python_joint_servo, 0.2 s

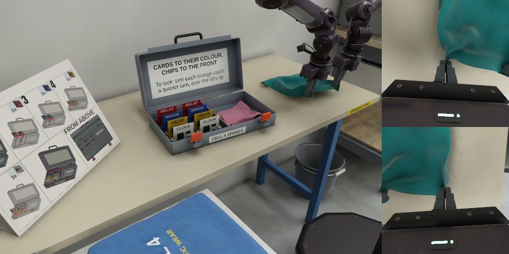R joints 70 29 -111 108 -59 -35 164, 358 -67 54, 17 5 -98, 0 -100 -5, 3. L joints 73 32 -115 110 -56 -34 163, 358 89 55, 17 -5 -98, 1 -100 5, 3. Torso joints 884. Base. Camera -432 1086 638, 73 -43 -53, -51 -86 0
right.servo_j([1.222, 0.504, -1.946, 1.888, -1.023, -0.616, 2.856])
right.gripper.move(0.003)
left.servo_j([1.268, 0.554, -2.004, 1.924, -0.978, -0.598, 2.844])
left.gripper.move(0.003)
torso.move(0.884)
base.move(0.000, 0.000, 0.000)

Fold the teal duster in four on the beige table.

right.servo_j([1.192, 0.503, -1.971, 1.906, -0.997, -0.660, 2.861])
right.gripper.move(0.000)
left.servo_j([1.197, 0.572, -1.981, 1.939, -0.975, -0.663, 2.824])
left.gripper.move(0.001)
